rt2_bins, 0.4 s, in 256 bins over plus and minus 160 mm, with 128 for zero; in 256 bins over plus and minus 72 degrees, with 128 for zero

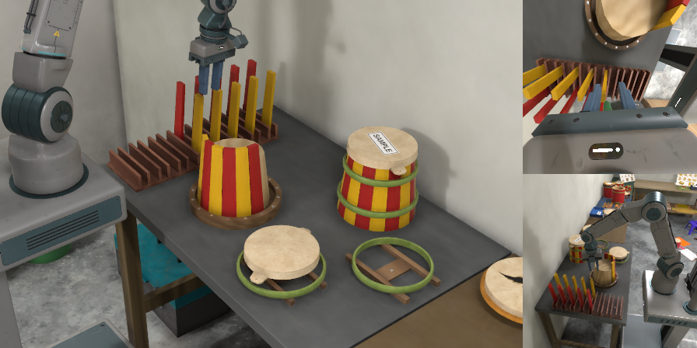R 489 7 232, -11 4 -99, -97 -20 10, 32. Camera -479 -1368 1071, 53 65 -54, 78 -63 1

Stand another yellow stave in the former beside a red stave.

0 131 161 94 129 128 110 181
